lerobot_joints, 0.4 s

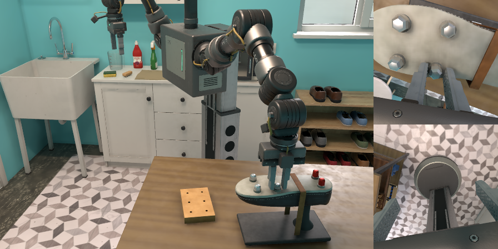R joints 159 7 -122 113 -40 54 -159, 382 -64 398, 0 0 -100, 0 -100 0, 110. L joints -19 125 -66 71 -2 51 -9, 209 840 185, 1 0 -100, -93 36 -1, 24. Torso joints 740. Camera 765 1437 726, -39 -82 -42, -90 44 -1
{"right_j1.pos": 158.5, "right_j2.pos": 7.5, "right_j3.pos": -122.5, "right_j4.pos": 113.2, "right_j5.pos": -39.7, "right_j6.pos": 54.2, "right_j7.pos": -158.9, "right_grip.pos": 100, "left_j1.pos": -18.9, "left_j2.pos": 124.6, "left_j3.pos": -65.6, "left_j4.pos": 71.2, "left_j5.pos": -1.8, "left_j6.pos": 51.4, "left_j7.pos": -9.1, "left_grip.pos": 22, "t1.pos": 740.2}

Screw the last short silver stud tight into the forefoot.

{"right_j1.pos": 158.5, "right_j2.pos": 7.5, "right_j3.pos": -122.4, "right_j4.pos": 113.2, "right_j5.pos": -39.7, "right_j6.pos": 54.2, "right_j7.pos": -158.9, "right_grip.pos": 100, "left_j1.pos": -12.0, "left_j2.pos": 122.0, "left_j3.pos": -58.9, "left_j4.pos": 70.0, "left_j5.pos": -22.4, "left_j6.pos": 50.1, "left_j7.pos": 27.6, "left_grip.pos": 9, "t1.pos": 740.2}
